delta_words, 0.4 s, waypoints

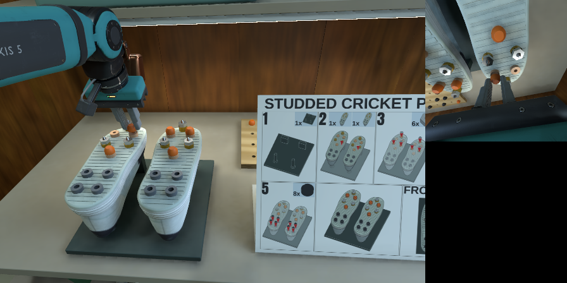R -203 306 549, 2 95 31, -100 0 8, 19. Base. Camera 478, -3 55 83, 100 5 0

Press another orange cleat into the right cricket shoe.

R down 7 tipaway 0 close 11 B500500500
